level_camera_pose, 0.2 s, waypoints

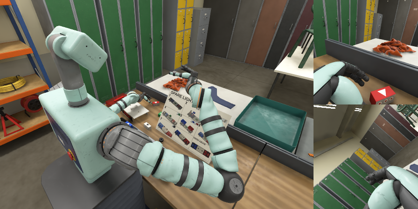R 90 289 678, -76 -12 64, 64 4 76, 81, tips 13 -10 103, 18 89 104, 3 90 105. L -60 740 1113, 75 65 12, 16 -1 -99, 53, tips 12 -6 104, 18 -72 106, 3 -72 105. Base. Camera 806, -1 57 82, 100 1 0
R522572420424488564564504576081t500500500i500500500m500500500 L485685528575565512516499401053t500500500i500500500m500500500 B500500500

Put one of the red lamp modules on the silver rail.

R522572419 L487686532575564517522500403054t500501500i500500499
